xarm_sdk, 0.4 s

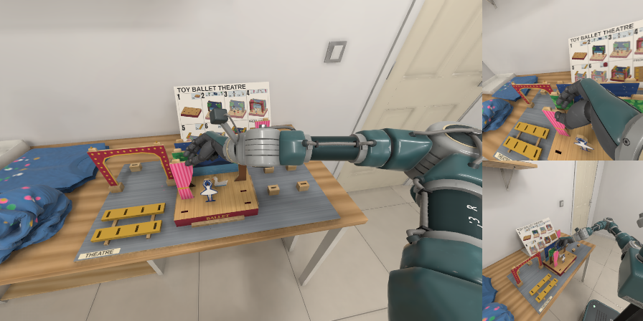R 526 -2 202, 16 79 -59, 99 -15 7, 13, tips 15 33 124, 24 61 126, 7 61 126, -10 40 64, -21 39 58. Base. Head -17 40. Camera 134 -28 500, 74 -22 -64, -29 -96 0
arm.set_servo_cartesian([525.5, -1.8, 201.9, 173.5, -53.8, 86.7])
arm.set_gripper_position(113)
arm.move_thumb(15.2, 33.1, 124.5)
arm.move_index(24.1, 60.7, 125.6)
arm.move_middle(6.9, 61.1, 125.8)
arm.move_ring(-10.0, 40.1, 63.8)
arm.move_little(-21.3, 38.6, 58.2)
base.move(0.0, 0.0, 0.0)
head.move(-16.9, 39.6)

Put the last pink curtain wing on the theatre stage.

arm.set_servo_cartesian([570.8, -80.6, 230.0, 174.7, -54.2, 85.2])
arm.set_gripper_position(204)
arm.move_thumb(15.2, 27.1, 124.5)
arm.move_index(24.1, 66.7, 125.6)
arm.move_middle(5.9, 66.6, 125.8)
arm.move_ring(-10.0, 40.2, 66.2)
arm.move_little(-20.9, 38.7, 59.2)
base.move(0.0, -0.1, 0.0)
head.move(-16.9, 39.7)
